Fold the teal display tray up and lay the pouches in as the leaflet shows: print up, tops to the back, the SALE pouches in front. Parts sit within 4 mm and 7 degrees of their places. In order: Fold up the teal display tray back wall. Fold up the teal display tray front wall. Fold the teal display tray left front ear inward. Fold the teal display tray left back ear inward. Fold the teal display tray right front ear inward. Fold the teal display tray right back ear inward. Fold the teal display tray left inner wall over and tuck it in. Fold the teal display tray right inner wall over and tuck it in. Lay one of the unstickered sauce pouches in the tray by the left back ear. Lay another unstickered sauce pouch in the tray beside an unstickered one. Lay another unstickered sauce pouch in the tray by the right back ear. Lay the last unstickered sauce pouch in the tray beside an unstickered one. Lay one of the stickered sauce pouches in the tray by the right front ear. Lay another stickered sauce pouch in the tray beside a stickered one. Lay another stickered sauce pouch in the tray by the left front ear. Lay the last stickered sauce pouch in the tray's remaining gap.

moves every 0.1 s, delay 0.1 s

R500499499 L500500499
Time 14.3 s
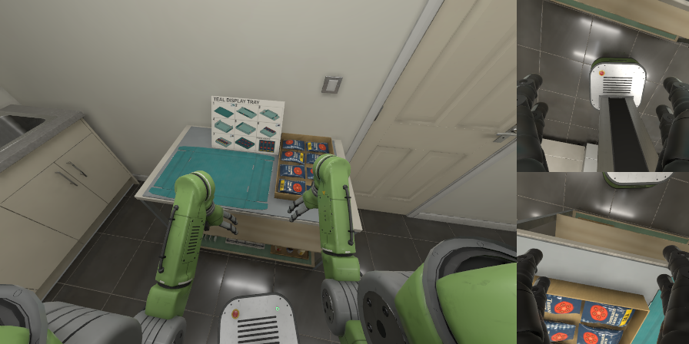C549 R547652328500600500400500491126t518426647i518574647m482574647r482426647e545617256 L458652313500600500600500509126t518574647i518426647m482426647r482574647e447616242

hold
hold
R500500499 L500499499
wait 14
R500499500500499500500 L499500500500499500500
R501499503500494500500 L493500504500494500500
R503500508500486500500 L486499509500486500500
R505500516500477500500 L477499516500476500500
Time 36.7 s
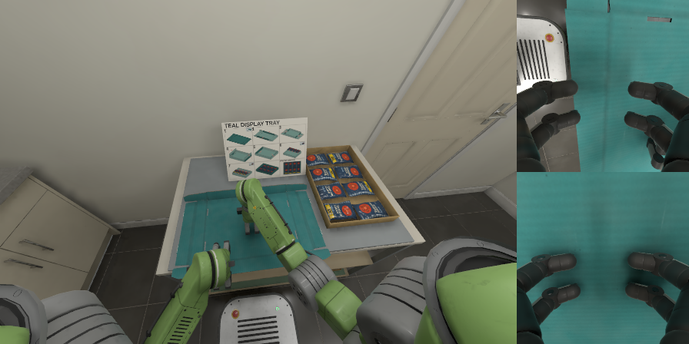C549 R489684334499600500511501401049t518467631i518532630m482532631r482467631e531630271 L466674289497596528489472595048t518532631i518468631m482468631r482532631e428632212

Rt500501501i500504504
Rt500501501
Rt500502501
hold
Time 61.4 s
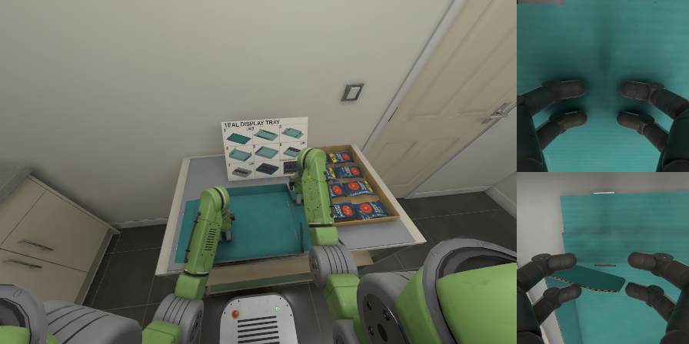C549 R541664358499600509509509401049t519467631i518532631m482532631r482468630e544624278 L463683325500600501490499600033t518524631i518476630m482476631r482524631e448639251

R499496503 Lm500498503
hold
Lr500500501
R499500500
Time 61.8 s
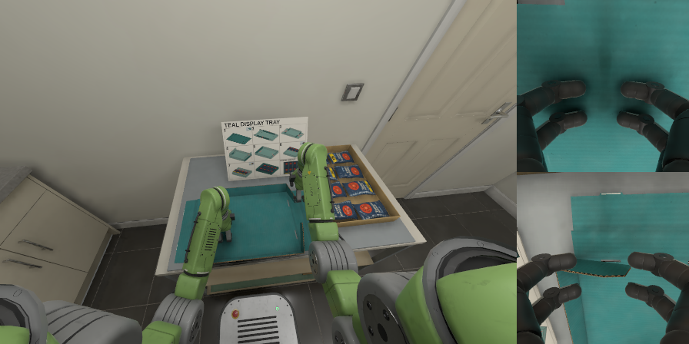C549 R541662359499599510510510401049t519467631i518532631m482532631r482468630e544623280 L463683325500600501490499600033t518524631i518476630m482476631r482523631e448639251

R491501503501500500500
R479502507503500500500 Li500494506
R463502512504500500500 Lr500501500
R450502515505500500500
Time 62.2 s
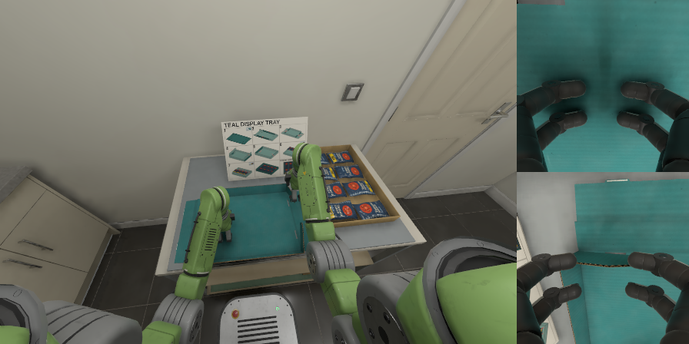C549 R534662361499599513509513401049t519467631i518532631m482532631r482468630e542623281 L463683325500600501490499600033t518524631i518476630m482476631r482523631e448639251

R443503517506500501500
R441505517506500501500 Lt500499500
R441508516505500501500
R443513514505500501500
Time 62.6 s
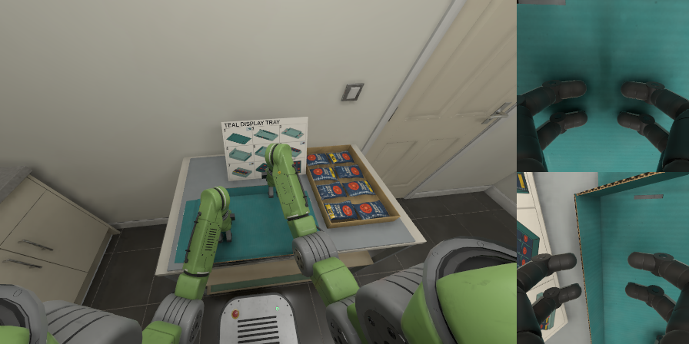C549 R511664369499598520510520402049t519467631i518532631m482532631r482468630e535625285 L463683325500600501490499600032t518524631i518476630m482476630r482524630e449639251

R446518511505500501500
R452522508504500501500
R467523503
R483523499
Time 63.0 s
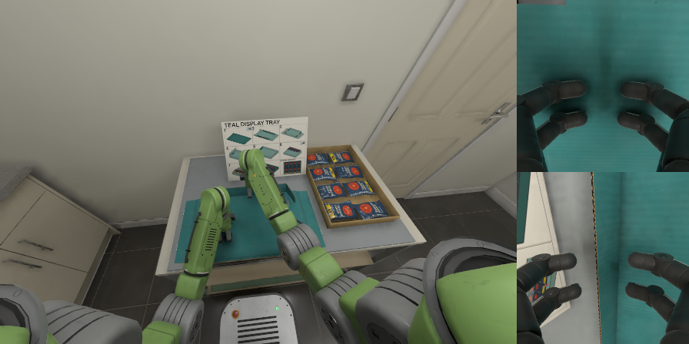C549 R489671373499597525509525404049t519467631i518532631m482532631r482468630e525625290 L463683324500600500490500600032t518524631i518476630m482476630r482524630e449639251

R495518494 Li500493506
R500512490
R502507486501500501500 Lr500501501
R502502483
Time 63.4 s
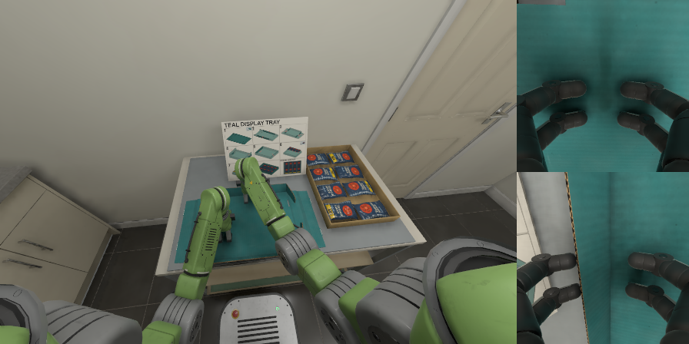C549 R487678370498597525509525404049t519467631i518532631m482532631r482468630e524628288 L463683324500600500490500600032t518524631i518476630m482476630r482524630e449639251

R502501484
R502501487t500501500
R501503492
R501505496t499503499
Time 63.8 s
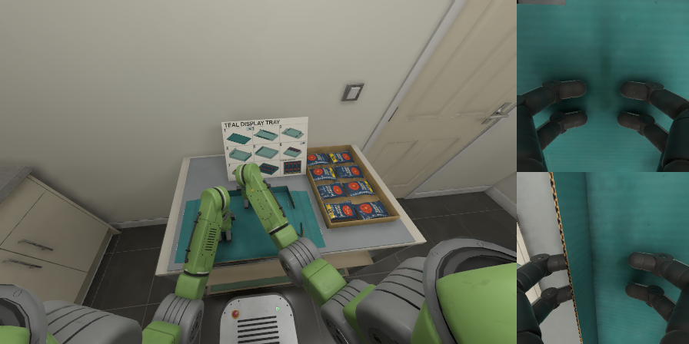C549 R487678364497596526509526404050t519466631i518532631m482532631r482466631e526631282 L463683324500600500490500600032t518524630i518476630m482476630r482524630e449639251

R500509498r500503500
R500513498
R500514498t500503499r500504499 L500508497i500492506m500497504
R501513499 L500503497
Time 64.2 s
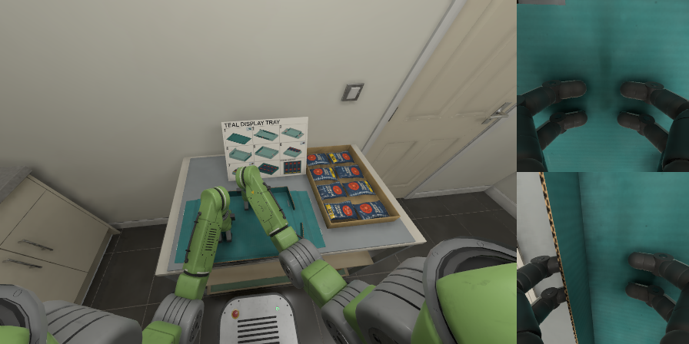C549 R487681364497596526509526404049t518466631i518532630m482532630r482466631e526632281 L463683324500600500490500600031t518524631i518476630m482476630r482524630e449639251

R501512498t500504499 L500492498
R501512498i500501502r500504500 L500481498
L500482500i500499500m500500499r500499500
Ri500501503m500502503r500504500 Li500505496m500502497
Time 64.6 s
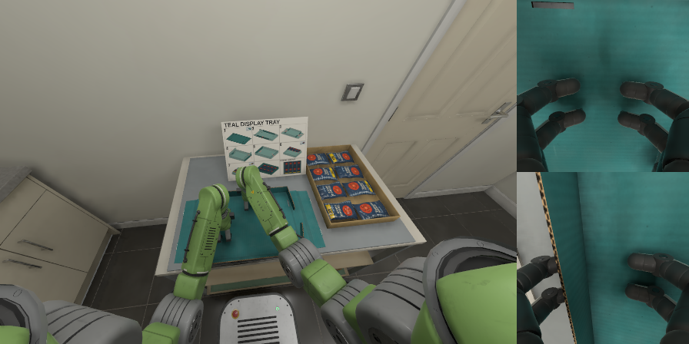C549 R487681364497597525509526404048t518467630i518531628m482531629r482467631e526632282 L463678324500600501490499600039t518524631i518469636m482473634r482525631e449637251

Rt501504500i500502504r500505500 L500499500i500507495
Rm500502504r500505499 Lr500500499
Ri500502504 Lm500501499
Ri500502504m500502504 Li500501499
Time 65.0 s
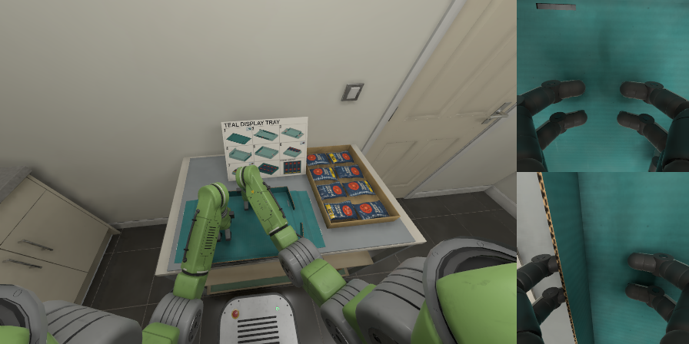C549 R487681364497597525509525404048t519468630i518532629m482531629r482467631e526632282 L463677324500600501490499599032t518524631i518476631m482476631r482524631e449636251

Rt500504500i500502504
Ri500502504 L499500500
Rt500504500m500503504
Rt500504500
Ri500503504
hold
Rt500504500r500505498 L498492502
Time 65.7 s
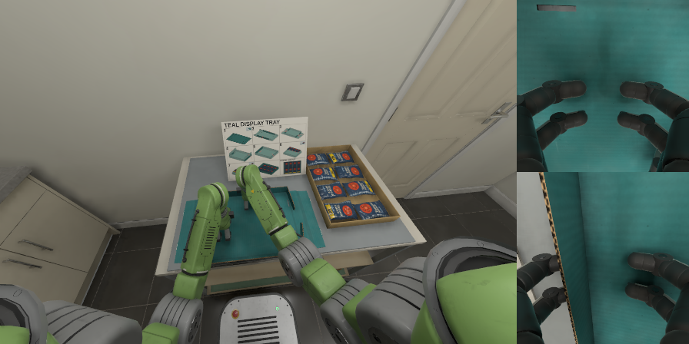C549 R487681364497597525509525404048t519468631i518532630m482532630r482468631e526631282 L463677324500600501490500599031t518523631i518476631m482476631r482524630e449636251

Ri500503504 L495473506
Rt499503500 L487461510
Rt499503500m500503503 L475463512500498500500
L462474510499495500500
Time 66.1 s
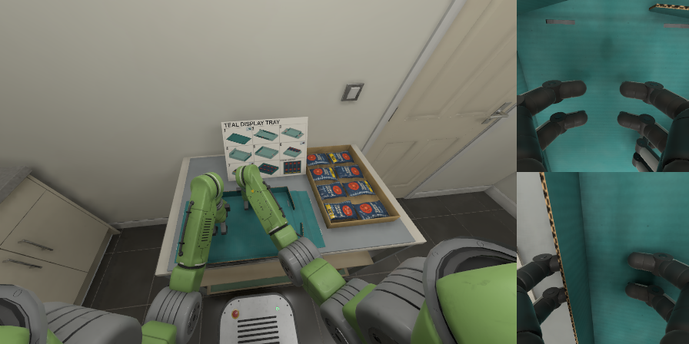C549 R487681364497597525509525404048t518468632i518532630m482532631r482468631e526631282 L459665327500600501490499599031t518523631i518476631m482476631r482524630e449631254

Rm500504503 L450486504499492500500
Rt500503500r500505498 L444495500500489501500
L446500499500485500500
L454502501499479499500
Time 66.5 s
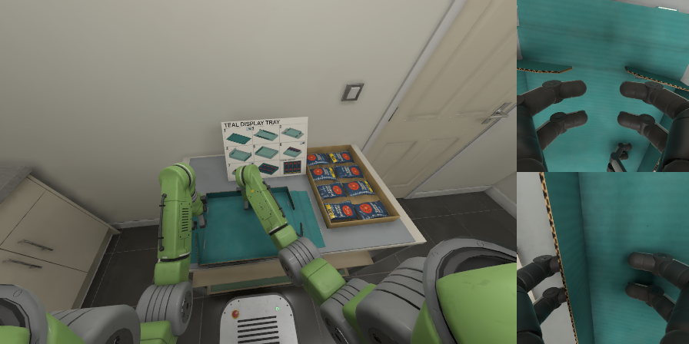C549 R487681364497597525509525404048t518468632i518532630m482532631r482468631e526631282 L438660328501600500476500597031t518523631i518476631m482476631r482524630e445624256

Rt501503500i500504504 L467503504499471499500
L477503506499465498500
L482502507499463498500
Rt500503500 L483503507498462497500
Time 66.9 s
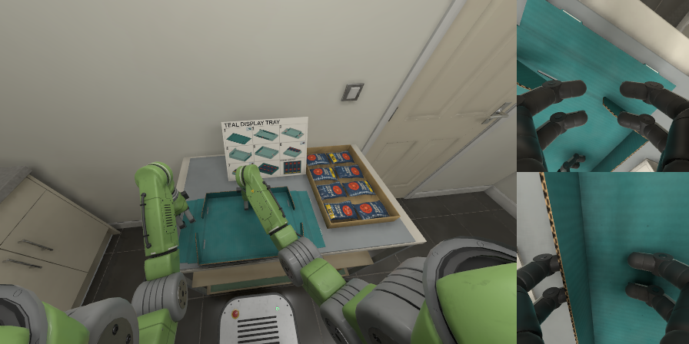C549 R487681364497597525509525404048t519468632i518532630m482532631r482468631e526631282 L424661330504600500437503577031t518523631i518476631m482476631r482524630e441625260

L484503507499461497500
Rm500505504 L485505507500461497500
L488508506501461498500
Ri500504504 L490512506501462499500
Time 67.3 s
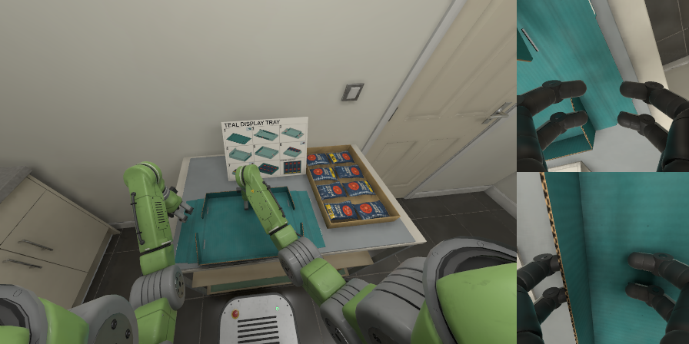C549 R487681364497597525509525404048t519468632i518532630m482532631r482468631e526631282 L418663333509600502405508530031t518523631i518476631m482476631r482524630e438627264

L491514506501461499500
Rt500502500m500505503 L492515505502461499500
L493515505503461499500
L494515505502462499500
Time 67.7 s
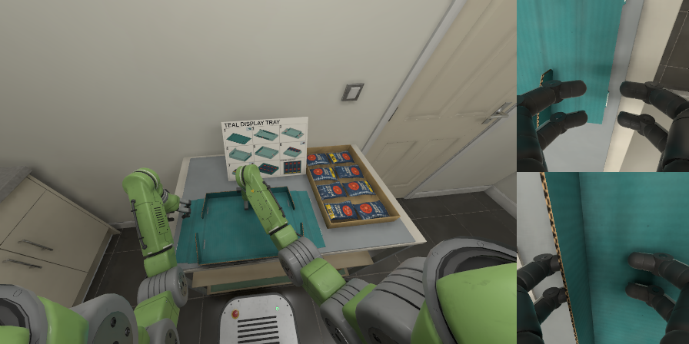C549 R487681364497597525509525404048t519468632i518532631m482532631r482468631e526631282 L414669335507599509404509474031t518523631i518476631m482476631r482524630e436637265

L493515505502462499500
L494514504502466499500
L496510503502474499500
Rr500505497 L497507502501483500500
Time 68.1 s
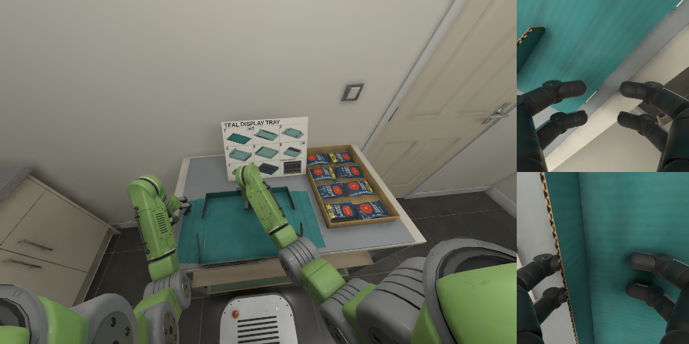C549 R487681364497597525509525404048t519468633i518532631m482532631r482468631e526631282 L411675338502599514430512430031t518523631i518476631m482476631r482524630e437643264

Ri500505504
Rt500501500
Rr500505498
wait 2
Rt499501500 L501505500
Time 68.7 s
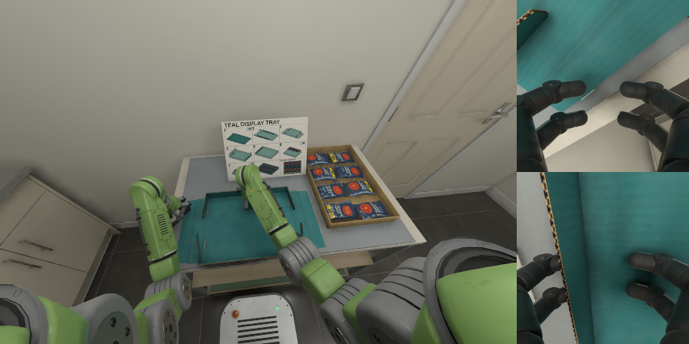C549 R487681364498597524509525403048t519468633i518532631m482532631r482468630e526631282 L410676338501599515437512423031t518523631i518476631m482476631r482524630e437644263

L501510500
L501514499
Rt500501500 L501515499500499500500
Rm500506503 L501512500
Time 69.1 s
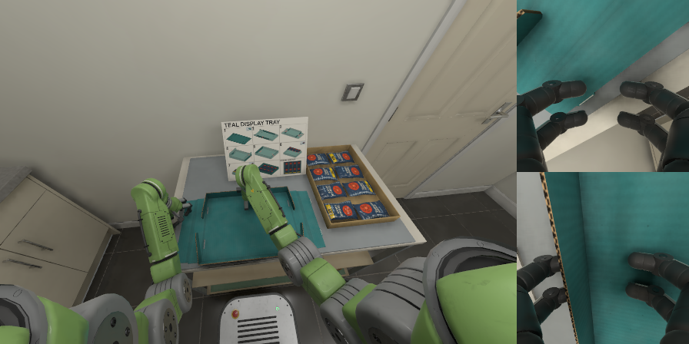C549 R487681364498597524509524403048t518468633i518532631m482532631r482468630e526631282 L411679338501599515437512423031t518523631i518476631m482476631r482524630e437645262

L502506500
L504502500
Rt501500500 L507501500t500501500
Rr500505499 L506500500500500499500
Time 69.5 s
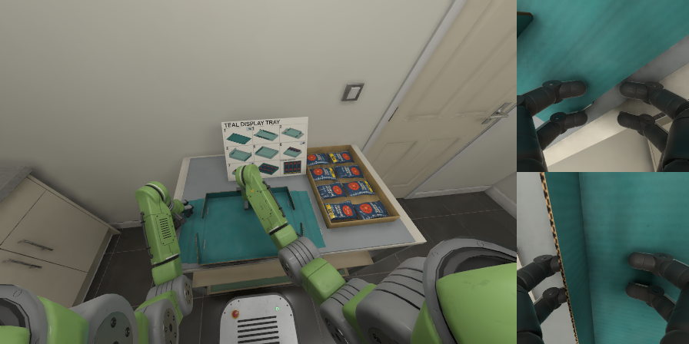C549 R487681364498597524509525403048t518468633i518532630m482532630r482468630e526631282 L411683338501599515438512423031t518523630i518476631m482476631r482524630e438646261

L505498500
L503495499500500498500t500498500
Ri500505504 L501493499500500498500
L498495499500500497500t500496499
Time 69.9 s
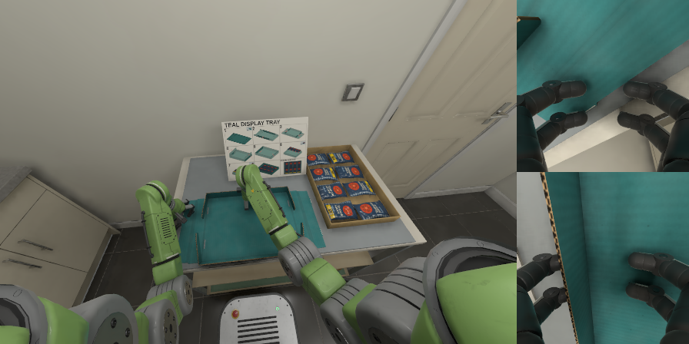C549 R487681364498597524509524403049t519468633i518532630m482532630r482468631e526631282 L413681338502599515438513423035t518527632i518476631m482476631r482524630e438646262

Rm500506504 L495498499500499497500
L494502499500499498500t500497499
L496505500t500500499
L499505500501500499500t500501500
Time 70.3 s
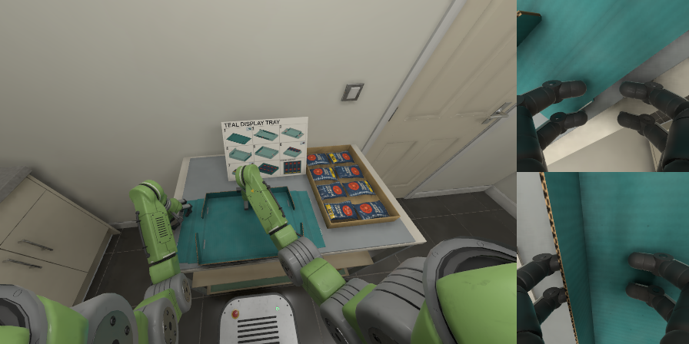C549 R487681364498597524509525404049t519467633i518532630m482532630r482468631e526631282 L411681338506599515438515423031t518523631i518476631m482476631r482524630e437645262

Rt499500500 L501504500
L504502500500500500500
L507501501
L506500501
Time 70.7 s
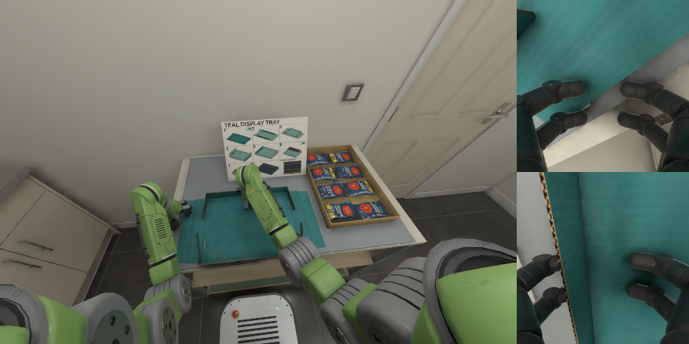C549 R487681364497597525509525404049t518467633i518532630m482532630r482468631e526631282 L411682338506599516439516423032t518524630i518476631m482476631r482524630e437645262

L505499500
Ri500506504 L504497500500500499500
L503494500
Rt501500500 L503490500500500498500t500497499
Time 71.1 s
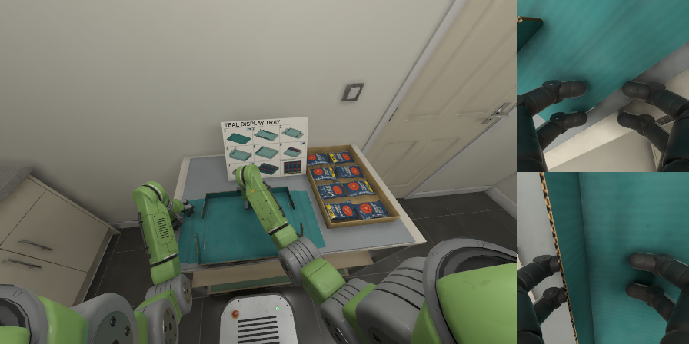C549 R487681364498597524509525404049t518467633i518532630m482532630r482468631e526631282 L413682338506599516438516423034t518526631i518476631m482476631r482524630e438645262

L504487500
Rr500504498 L506484500
L507482500t501496498
L510481501500499501500
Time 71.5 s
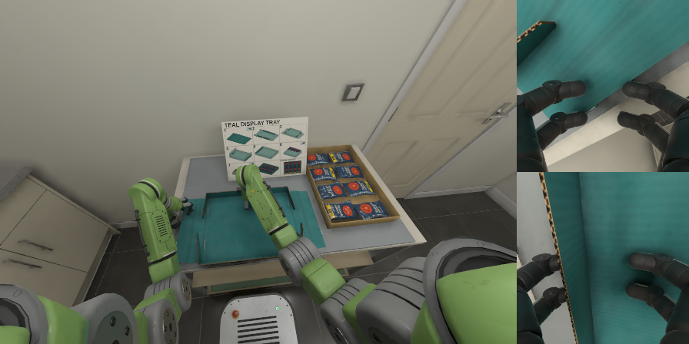C549 R487681364498597524509525404049t519467633i518532630m482532630r482468631e526631282 L414677338508598516438517423034t518526632i518476631m482476631r482524630e437644263

L513479501500499503500t501495498
Rt500501500r500505498 L518478502499500505500t500495498
L522478502499500505500t500495498
L526480503499499504500
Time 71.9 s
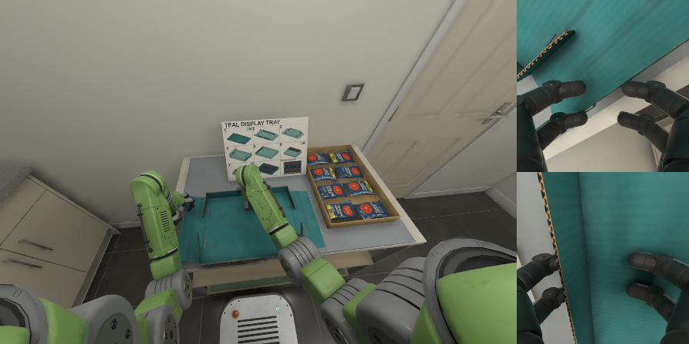C549 R487681364498597524509524404049t519467633i518532630m482532630r482467631e526631282 L418668339503599516438514423033t519525631i518476631m482476631r482524630e438642265

L529483503499499503500t500495498
Rt499501500 L532488503
L533492503
Rr500506498 L532497503
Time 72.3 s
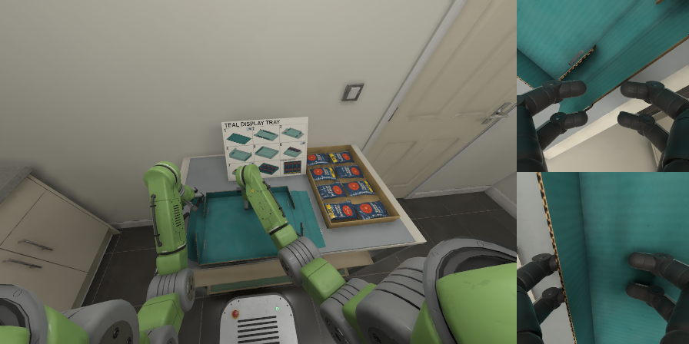C549 R487681364498597524509525404049t519467633i518532630m482532630r482467631e526631283 L428660340498599515437510423032t519524630i518476631m482477630r482524630e442637265

L530501503500500500500m500499501
L523503503t499497500
L515504502
Rt501501500 L508503501t499499501m500499501
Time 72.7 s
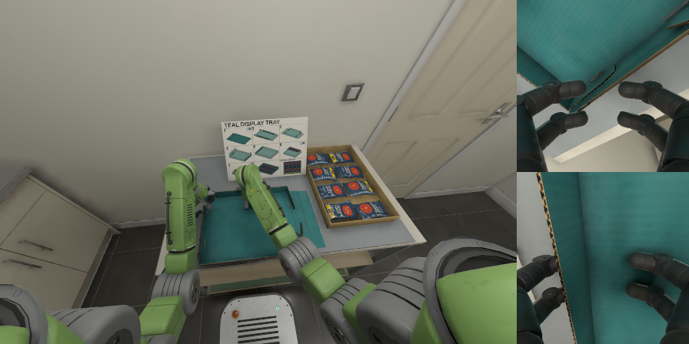C549 R487681364497597524509525403049t518467633i518532630m482532630r482467631e526631283 L440659341497599515437510423030t519522629i518476631m482476630r482524630e445636265

Rr500507497 Lt500499501m500499501
hold
Lt500500501
Lt500500501
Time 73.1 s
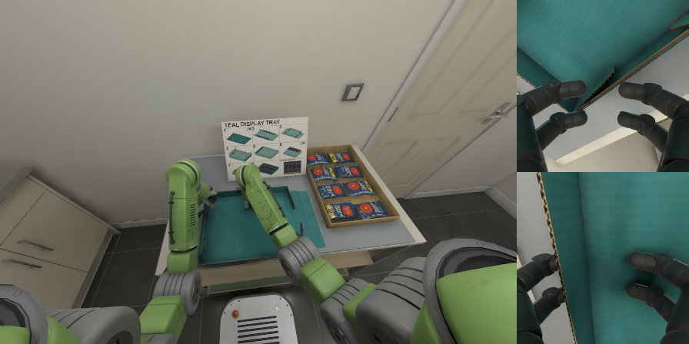C549 R487681364498597524509525404049t519467633i518532630m482532630r482467631e526631283 L442660341498599515437510423030t518522630i518476631m482476631r482524630e446636265

L501501500
L495500500500503499500t500500501
Re503507493 L486499498499508499500t501501501e495492497
L475499496498517498500
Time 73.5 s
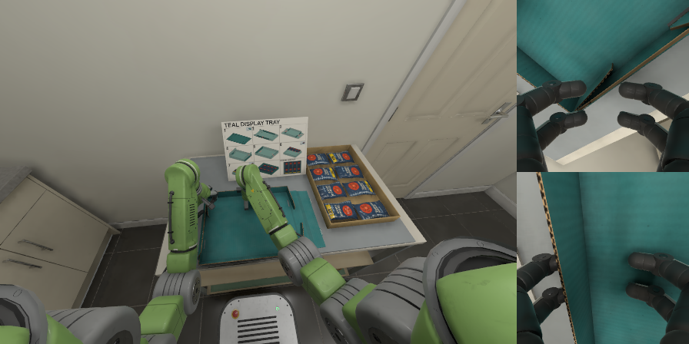C549 R487681364497597524509524403049t519467633i518532630m482532630r482467631e526631283 L441659341498599515436510424030t518522631i518476631m482476630r482524630e445636265

L467500494498527496500m500500501
Rt499502500i500506505 L464501492497533496500
Rr500507498 L464501492497534497500
L462503494496530499500
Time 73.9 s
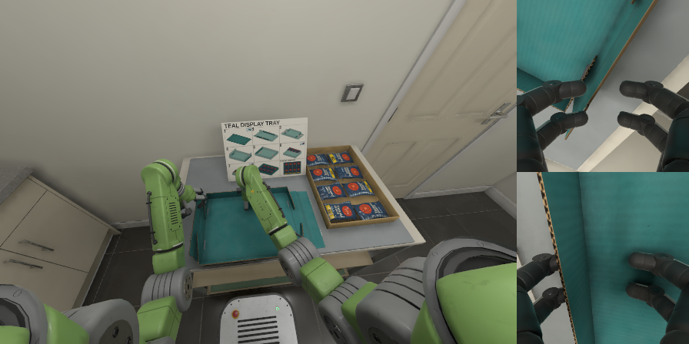C549 R487682364497597524509524403049t519467633i518532630m482532631r482468630e526632283 L429660339508599511414512451031t519523631i518476631m482476631r482524630e440631265

Rt500501500 L460507495496525501500
Rm500506504 L461512496497518502500
L466515497499511503500
L480518498500506502500
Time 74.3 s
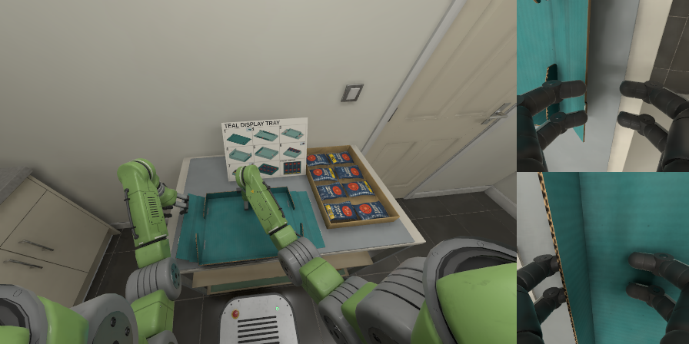C549 R487682364498597524509524403049t518468634i518532631m482532631r482468631e526632283 L412663336511599502402511485031t519523631i518476631m482476631r482524630e434625268

Rt500500499 L495518499500502499500
Ri500505504r500507497 L511511501500500496500
L522502502501499493500
L530498503501500492500
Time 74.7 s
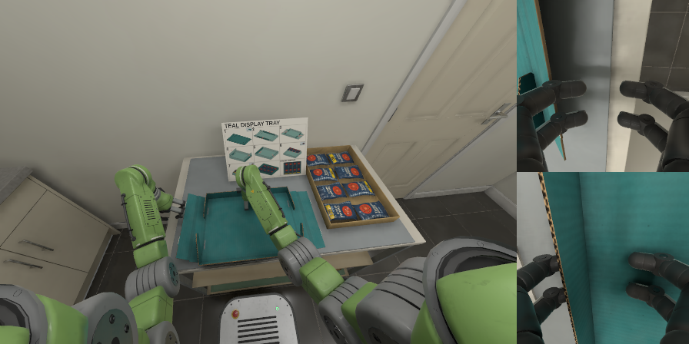C549 R487682364498597524509524403049t518467633i518532631m482532631r482468631e526632283 L409669336513599501401513490031t519523631i518476631m482479630r482524630e433628269

Rt501501500m500506504 L534499504500500495500m500493502
Rm500506504 L537501504m500490504
L539505504497500503500m500488505
L538509504497500508500m500488506
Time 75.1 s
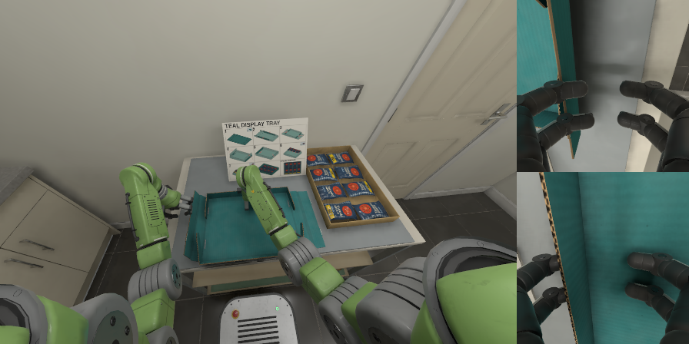C549 R487682365498597525509525404048t519467633i518531631m482531631r482468631e526633284 L421665338522597504403522491030t519523631i518477629m482483627r482524630e435628269

Ri500507504m500507504 L536509504497500511500m500492504
L531509503498500513500
L526509502498500513500m500498501
Rt499500500 L517511501498500509500m500497501
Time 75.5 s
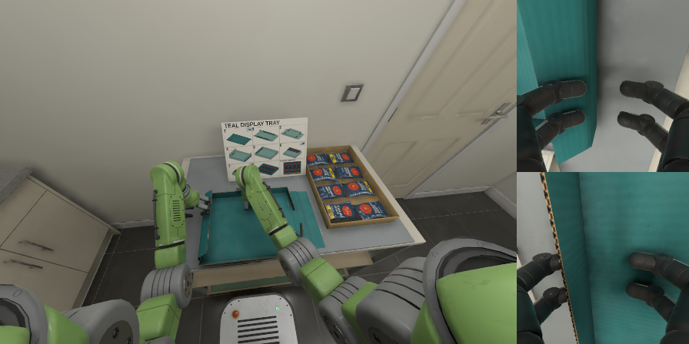C549 R487682364498597524509524403049t519468633i518532631m482532631r482468630e526632282 L434668339509600502401509490031t519524631i518476630m482474632r482524630e442631266

L509512501m500497501
L503511500499500502500m500495503
Rr500506498
L499503499i500497503m500494505
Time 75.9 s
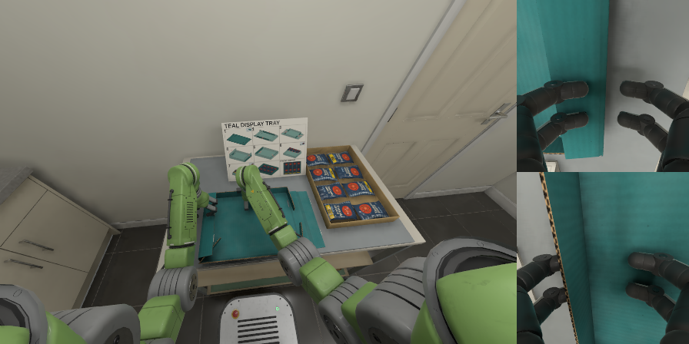C549 R487682364497597524509525403049t518467633i518532631m482532631r482468630e526632283 L438671340501600501400501490029t519524631i518478629m482477629r482524630e444632267

L499501499i500496503
L500501500
Li500497502
L501504500i500497502
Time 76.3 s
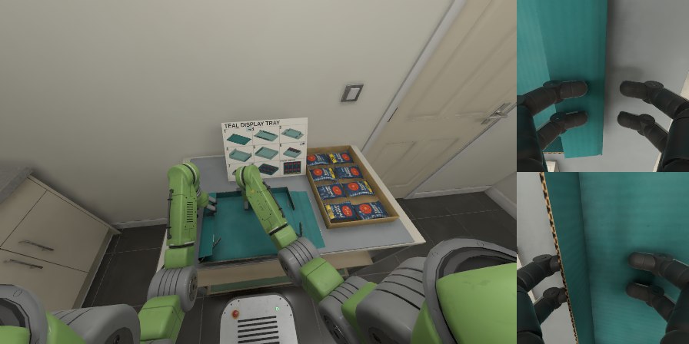C549 R487682364497597524509524403049t518467633i518532631m482532631r482468631e526632283 L438670339500600500400500490031t519523631i518477630m482476631r482524630e444632266

L501507500m500494503
Rm500507503 L501509500
L501510499
Rm500507503 Li500496502
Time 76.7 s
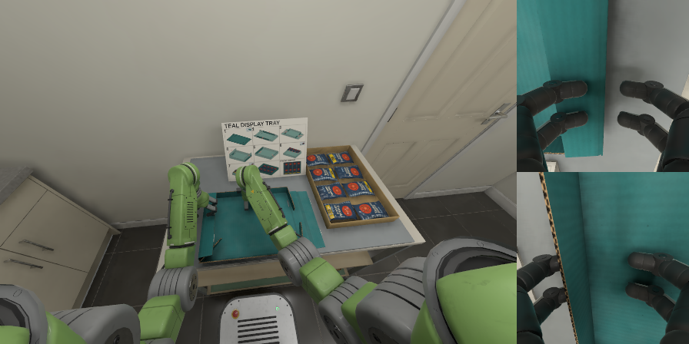C549 R487682364497597525509525404049t518467633i518532631m482532631r482468631e526632283 L438671340500600501400500491031t519524631i518477630m482477630r482524630e444632267

Rt501500500 L500509499
hold
Li500495504m500493505
hold
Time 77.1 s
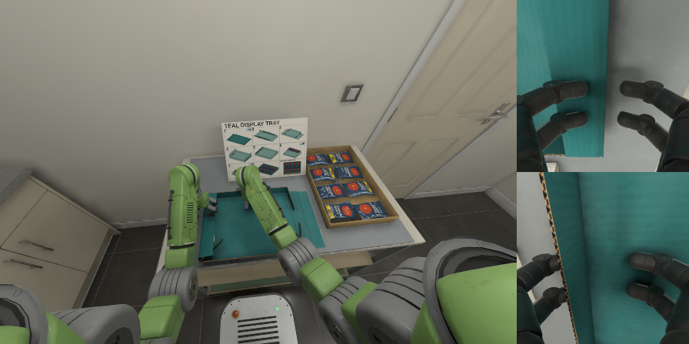C549 R487682364498597525509525404049t519467633i518532631m482532631r482468631e526632283 L438671340501600501400501491030t519524631i518477629m482477630r482524630e444633267

Li500495504m500493505
R501514497499500500500
R501514498497500500500 Li500494504m500492505
R501513498494500499500t499501499i500507504
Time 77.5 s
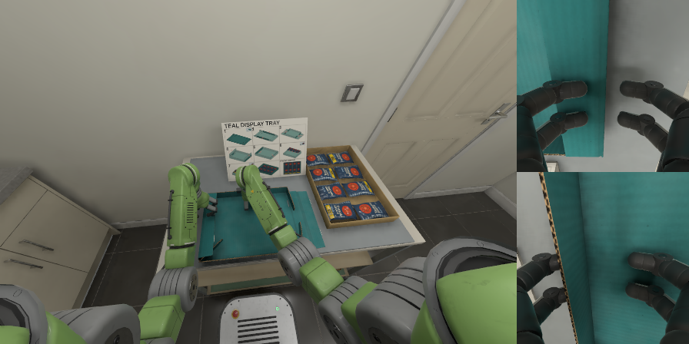C549 R487682364498597524509524403049t519467633i518532631m482532631r482468631e526632284 L438671340501600501400501491031t519524631i518477629m482477630r482524630e444633267

R501512498493500499500t499501498r500505498
R501506498494500499500 Li500494505
R501499499
R501489501t500500499r500503500 Li500494505m500492505
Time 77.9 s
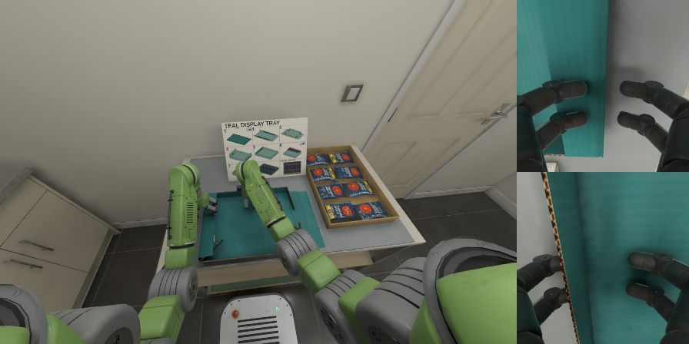C549 R487682364499599514509514401049t518468632i518533632m482533632r482470629e524629288 L438671339501600501400501491031t519524631i518477630m482476630r482524630e444633266

R500478503i500504501m500503501 L500507499m500492505
R499470504500500500500t500500501i500499501m500498501r500503500 Lm500492506
R499470500499500500500t501500500i500495497m500494498r500498501 Li500494505
R497476484497500500500i500494496m500494497
